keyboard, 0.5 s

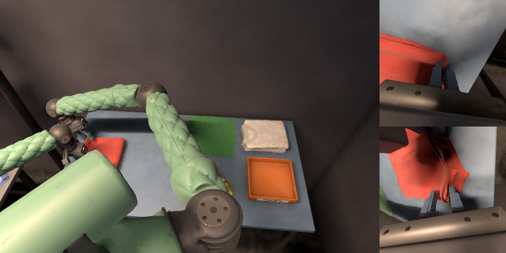R -510 1057 791, 48 85 -20, -87 50 3, 28. L -518 1073 673, 11 99 1, -99 10 9, 8. Base. Camera 1097, -1 77 63, 100 1 0

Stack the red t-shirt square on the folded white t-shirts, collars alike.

R> a26 r6 i1 e1 j7 z13 L> x1
